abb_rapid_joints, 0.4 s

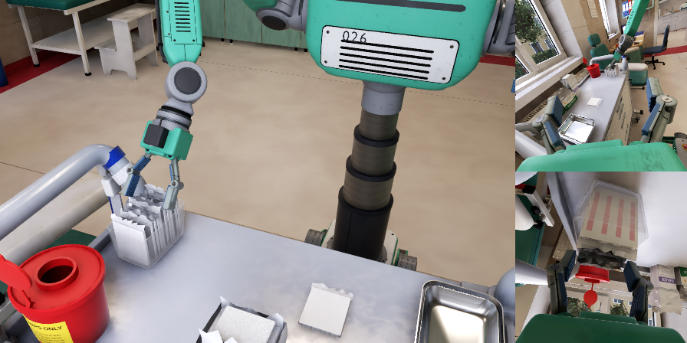R joints 135 16 11 109 42 22 -54, 620 -307 961, 66 -4 -75, 5 100 -1, 76. L joints 123 97 60 136 -21 -25 106, 391 270 1157, 45 -89 -7, -89 -44 -7, 116. Torso joints 318. Base. Camera 1132 122 1443, -77 -32 -55, -39 92 0
T_ROB_R: MoveAbsJ [134.9,16.3,11.3,109.3,42.0,21.8,-53.8], vmax, fine, tool0;
T_ROB_R: g_MoveTo 75.9;
T_ROB_L: MoveAbsJ [122.9,96.9,60.2,136.1,-20.9,-24.7,106.3], vmax, fine, tool0;
T_ROB_L: g_MoveTo 116.0;
Set_torso [317.8];
Set_base [0.0,0.0,0.0];

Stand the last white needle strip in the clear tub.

T_ROB_R: MoveAbsJ [138.6,13.2,9.8,110.0,46.7,19.1,-53.3], vmax, fine, tool0;
T_ROB_L: MoveAbsJ [123.0,97.0,60.2,136.1,-20.8,-24.8,106.3], vmax, fine, tool0;
Set_base [0.0,-0.1,0.0];
